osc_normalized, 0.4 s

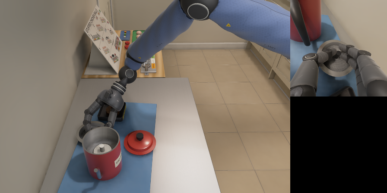R 883 -598 52, 70 46 -55, 65 -72 23, 7, tips 0 -17 176, 15 9 177, -15 15 178. Camera 891 100 730, -25 -75 -61, -95 31 0

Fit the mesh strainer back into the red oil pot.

[0.002, 0.000, 0.154, -0.003, -0.011, -0.014, 1.00, 0.000, 0.000, 0.000, 0.000, 0.000, 0.000, 0.000, 0.000, 0.000]
